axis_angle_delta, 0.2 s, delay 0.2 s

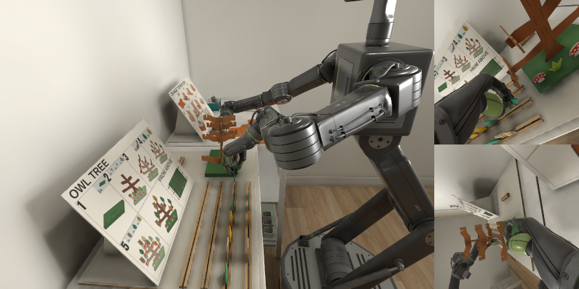R 543 -182 119, -42 87 26, 60 48 -64, 0, tips 32 78 95, 29 110 121, 6 40 64, -10 38 58, -22 37 55. L 452 147 85, 5 12 -99, -100 -6 -6, 0, tips 15 -39 124, 24 -52 125, 7 -52 125, -10 -41 57, -21 -40 52. Base. Camera 339 877 554, 20 -87 -44, -98 -19 -7

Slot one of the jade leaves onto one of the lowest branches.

right position: 0.0 0.5 -0.1; thumb: 0.0 0.0 0.0; index: 0.0 0.0 0.0; middle: 0.0 0.0 0.1; ring: 0.0 0.0 0.0; little: 0.0 0.0 0.0
left position: 0.1 -0.3 2.4; thumb: 0.2 -1.3 -0.5; index: -0.1 0.6 -0.2; middle: -0.1 0.6 -0.3; ring: 0.0 -0.2 -0.1; little: 0.0 -0.1 -0.1
base: 0.0 0.0 0.0
